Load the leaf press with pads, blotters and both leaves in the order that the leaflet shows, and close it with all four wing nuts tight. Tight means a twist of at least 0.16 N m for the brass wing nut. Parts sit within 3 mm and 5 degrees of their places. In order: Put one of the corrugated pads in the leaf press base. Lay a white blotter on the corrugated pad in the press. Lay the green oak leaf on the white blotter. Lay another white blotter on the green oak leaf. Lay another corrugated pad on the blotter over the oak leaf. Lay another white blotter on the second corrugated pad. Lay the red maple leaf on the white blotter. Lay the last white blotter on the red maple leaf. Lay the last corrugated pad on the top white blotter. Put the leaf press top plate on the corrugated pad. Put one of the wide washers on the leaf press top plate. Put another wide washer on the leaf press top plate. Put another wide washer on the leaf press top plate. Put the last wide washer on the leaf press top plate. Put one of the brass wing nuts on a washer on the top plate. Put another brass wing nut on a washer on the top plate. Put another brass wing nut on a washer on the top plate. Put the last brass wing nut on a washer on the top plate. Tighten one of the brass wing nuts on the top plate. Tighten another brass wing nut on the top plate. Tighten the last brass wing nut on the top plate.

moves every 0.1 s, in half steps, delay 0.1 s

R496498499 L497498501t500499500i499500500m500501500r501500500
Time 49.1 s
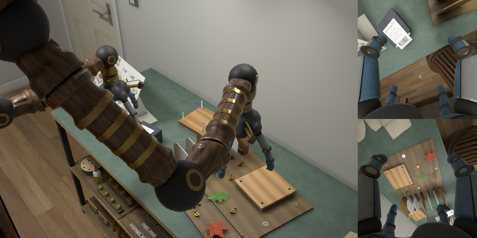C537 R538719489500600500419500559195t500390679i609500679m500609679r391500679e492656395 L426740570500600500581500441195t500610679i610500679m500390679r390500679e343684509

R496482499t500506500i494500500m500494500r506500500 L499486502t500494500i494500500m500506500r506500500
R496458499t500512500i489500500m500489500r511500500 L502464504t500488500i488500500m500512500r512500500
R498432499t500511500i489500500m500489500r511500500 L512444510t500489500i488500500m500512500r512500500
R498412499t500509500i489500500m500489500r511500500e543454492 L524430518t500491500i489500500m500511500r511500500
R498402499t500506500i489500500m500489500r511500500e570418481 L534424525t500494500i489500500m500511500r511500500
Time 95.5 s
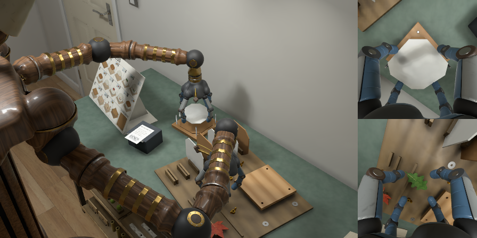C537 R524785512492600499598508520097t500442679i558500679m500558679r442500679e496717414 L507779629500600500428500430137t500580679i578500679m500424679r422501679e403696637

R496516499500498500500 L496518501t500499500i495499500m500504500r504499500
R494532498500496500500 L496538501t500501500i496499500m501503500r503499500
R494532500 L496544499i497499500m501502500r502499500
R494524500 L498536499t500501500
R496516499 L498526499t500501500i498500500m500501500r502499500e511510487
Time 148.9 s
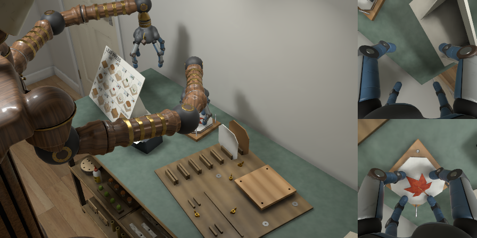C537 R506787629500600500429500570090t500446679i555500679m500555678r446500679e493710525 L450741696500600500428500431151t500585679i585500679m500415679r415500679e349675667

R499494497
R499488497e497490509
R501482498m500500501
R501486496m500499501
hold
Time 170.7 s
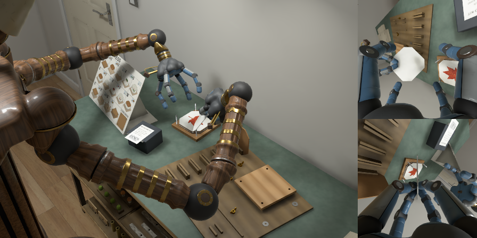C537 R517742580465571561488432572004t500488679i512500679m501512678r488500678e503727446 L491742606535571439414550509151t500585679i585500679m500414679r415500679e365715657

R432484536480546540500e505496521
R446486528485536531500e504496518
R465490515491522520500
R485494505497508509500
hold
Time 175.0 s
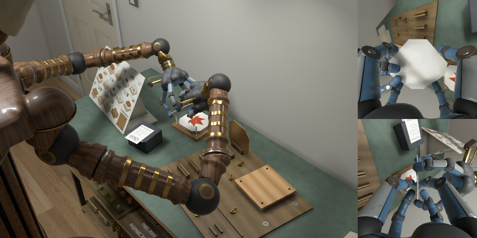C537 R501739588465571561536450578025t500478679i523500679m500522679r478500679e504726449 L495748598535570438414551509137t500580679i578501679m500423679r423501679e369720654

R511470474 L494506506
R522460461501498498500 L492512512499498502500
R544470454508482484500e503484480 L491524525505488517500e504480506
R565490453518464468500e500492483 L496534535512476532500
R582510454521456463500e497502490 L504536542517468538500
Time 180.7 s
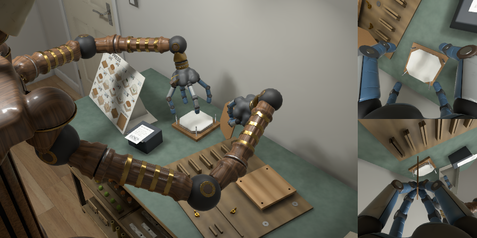C537 R543748575466571561439434543006t500487678i513501679m501513678r487499678e505725452 L500762621519593470405509471152t500586679i585500679m500414679r415500679e383699652

R410476526479546543500i488497493e498504495 L468440465478540465500
R408480527478548545500 L466444463479538463500
R408482527478548545500 L469448462482536462500e457548508
R407484529479546543500 L476458466486528468500
R412484527477546541500 L483470471490520475500
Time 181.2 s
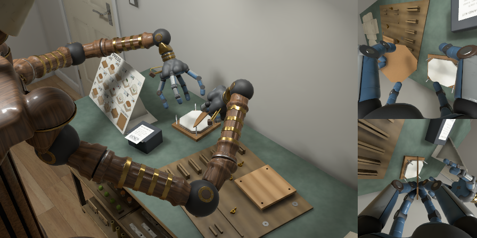C537 R519742582466571562495433574006t500487679i513501679m501513678r487499678e504727449 L493746610532577445408539502152t500586679i585500679m500414679r414500679e368710658

R424486522481538536500e502498511 L490486482492512487500
R442488516486528529500e503496510
R468492508492516516500 L498498499
R489498502498506506500 L498498499500500500500
hold
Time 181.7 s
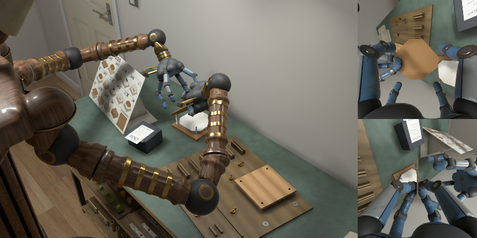C537 R502739588466571561537450579006t500487679i513501679m501513678r487499678e504727450 L491742606534571438414550509152t500586679i585500679m500414679r414500679e365715657

R498498499
Ri488496493m498490494r510502494
hold
hold
L512514483500502500500
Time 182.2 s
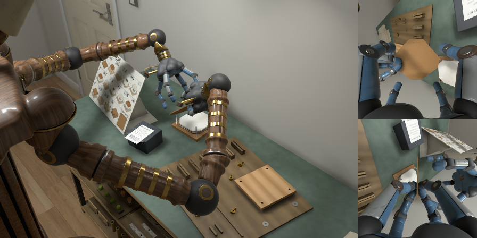C537 R502739588465571561537450578006t500487679i513500679m501513678r487499678e504727450 L491742606534571438414550509152t500586679i585500679m500414679r414500679e365715657

L525530466498504499500
L523530466
L512522479
L503514486500500500500
L499508491
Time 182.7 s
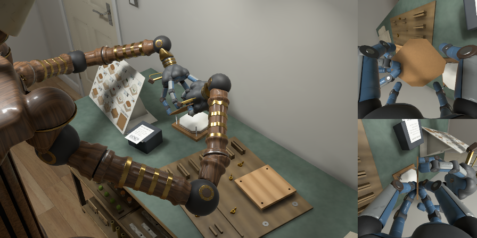C537 R502739588465571561537450578006t500487679i513500679m501513678r487499678e504727450 L496748600533570437414550510152t500586679i585500679m500414679r414500679e370719654

R496498501
L498500499
Lt500494500i497500500m500503500r503500500
Lt500492500i491500500m500508500r509500500
Lt500494500i489500500m500512500r511500500
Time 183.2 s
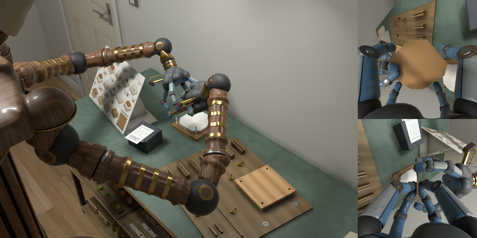C537 R501739588465571561537450578006t500487679i513500679m501513678r487499678e504728450 L496749599533570437414550510147t500583679i584500679m500415679r416500679e370719653

Rt501508496i488495493m498491495 L496498499t500493500i494500500m500505500r505500500
Lt500505500i500500501
Lt500502500i494500500m500504500r505500500
Lt500501500i492500500m500507500r508500500
Lt500498500
Lr507499500
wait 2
Rt500504498i494497497m499495498r505501498
Rt500501500i499500500m500499500r501500500
Rt500499500i501500500m500501500r499500500
Rt500498499i501500499m500502499r498500499
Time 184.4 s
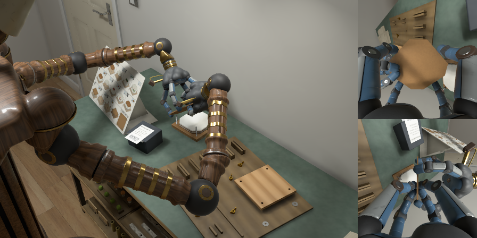C537 R501739588465571561537450578008t500486680i514501679m501514679r487499679e504728450 L496749599533570437414550510137t500580679i578501679m499423679r422501679e370719653

Rt500498499i502499499m499502499r498501499
Rt500497500i503499500m499503500r497501500
Rt500492500i508499500m499508501r492501501
Rt500493500 Li493499500
Ri505500500
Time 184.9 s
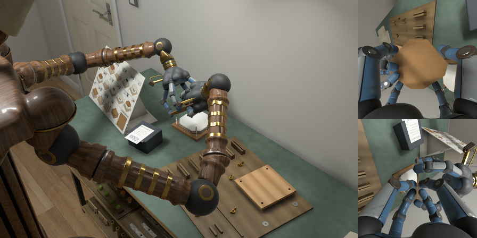C537 R501739588465571561537450578020t500480679i519500679m500519678r481500678e504728450 L496749599533570437414550510137t500580679i578501679m499423679r422501679e370719653

Rt500499500
R499494497
R501490492
R507478481 L497502503e504492501
R515462469 L493508508e499498502
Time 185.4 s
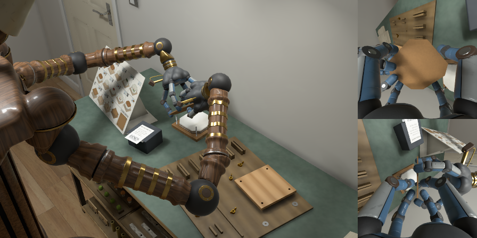C537 R502738586465571561537450578026t500477679i523500679m500523679r478500679e504727449 L496749599533570437414550510137t500580679i578501679m499423679r422501679e370719653

R519462464499498497500t500494500i506500500m500506500r494500500 L491518520505492510500
R520480467498496495500t500489500i511500500m500511500r488500500 L492534535513476530500
R520494473496494492500t500484500i516500500m500516500r484500500 L501540545517464542500
R522500474496494492500t500483500i518500500m500518500r482500500 L509540548521458543500
R522502474496494492500t500483500i519500500m500519500r481500500e505480491 L515540548522456541500r507500500e553438487
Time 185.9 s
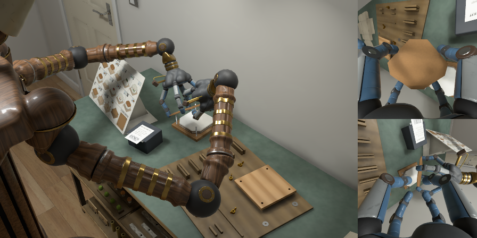C537 R508732578467573559532450580051t500464679i535500678m500535679r465500679e505723445 L495758608526582449404528496137t500580679i578501679m499423679r422501679e372713655

R522504474494494492500t500483500i519500500m500519500r481500500 L520538547525456538500
R521504476494494492500t500482500i519500500m500519500r481500500 L524534547526454535500
R519506477494494492500t500482500i519500500m500519500r481500500 L529536544527452533500r507499500
R521506478495494490500t500482500i519500500m500518500r481500500 L530538542530450530500
R521508478495494490500t500483500i519500500m500518500r481500500 L529542538531450526500e577474442
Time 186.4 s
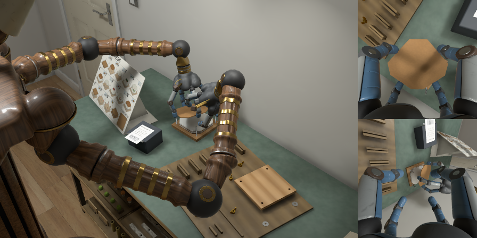C537 R515734571469578554524451584108t500436679i563500679m500563679r437500679e506719441 L502769622511597478410500456137t500580679i578501679m499423679r422501679e388699649

R521508476494494492500t500483500i518500500m500518500r482500500 L524540529529456519500e570480444
R519510475494494492500t500483500i518500500m500519500r482500500 L514534520525466513500
R518510479494494492500t500483500i518500500m500519500r482500500 L506520513517480506500
R517510481494494492500t500486500i518500500m500518500r482500500 L501508504508492503500
R518510479494494492500t500487500i514500500m500514500r486500500
